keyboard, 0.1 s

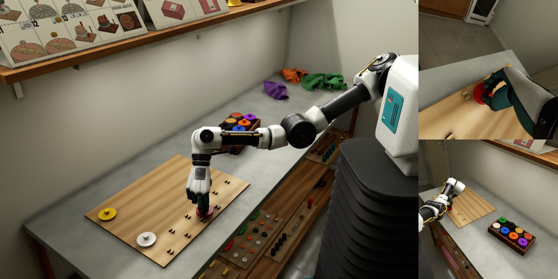R -27 754 873, 0 100 0, -10 0 -100, 10, tips 16 36 122, 23 62 125, 6 61 124, -9 40 60, -21 40 55. Base. Camera 792, -1 50 87, 100 1 0

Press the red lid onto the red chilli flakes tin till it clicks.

> d2 r20 w6 e1 x10 thumb 0 1 -1 ring 0 0 -2
